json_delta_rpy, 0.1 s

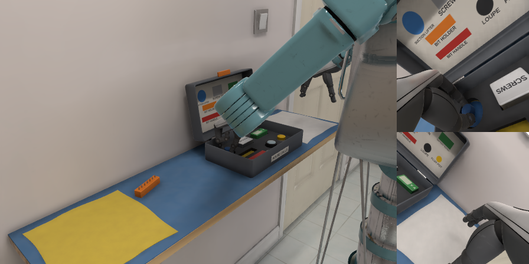R 368 -289 138, 0 0 -100, 100 0 0, 96, tips 15 -12 123, 21 106 124, 4 106 125. L 471 99 37, 1 0 -100, -97 -26 -1, 6, tips 15 -32 124, 15 -62 125, 7 -45 63. Base. Camera -137 835 488, 65 -65 -38, -72 -70 -3

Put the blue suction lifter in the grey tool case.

{"left": {"grip": 0.08, "thumb": {"thumb_x": 0.0, "thumb_y": 1.4, "thumb_z": 0.1}}}
